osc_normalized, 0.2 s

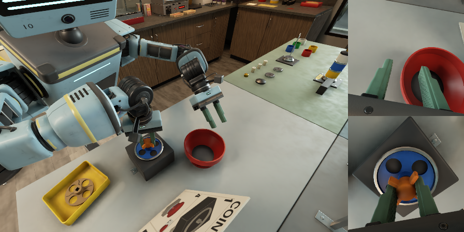R 497 -87 106, 0 0 -100, -72 -69 0, 27. L 671 106 131, 70 -31 -65, -41 -91 -1, 40. Base. Camera 767 -310 550, -41 59 -69, 84 54 -3

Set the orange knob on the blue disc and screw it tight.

[0.000, 0.000, 0.000, 0.002, -0.006, -0.002, -0.08, 0.000, 0.000, 0.000, 0.000, 0.000, 0.000, 0.27, 0.000, 0.000, 0.000]
